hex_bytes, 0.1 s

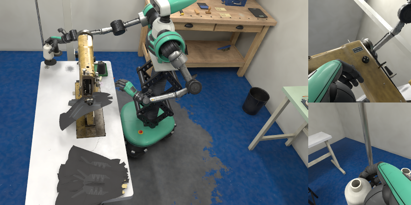R -568 1140 1533, -52 68 -52, -70 0 71, 52, tips 15 13 125, 21 79 125, 4 82 125, -13 81 122, -27 89 109. L -38 1200 1312, -78 46 43, 40 89 -22, 35, tips 15 -22 124, 21 -72 125, 4 -72 125, -12 -73 122, -28 -75 109. Base. Camera 1367, 12 71 70, 99 -16 0

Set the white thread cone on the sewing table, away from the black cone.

7E68088198008008009D4800800800800800800800800800800800800800800800800800800800800800A26800800800800800800800800800800800800800800800800800800
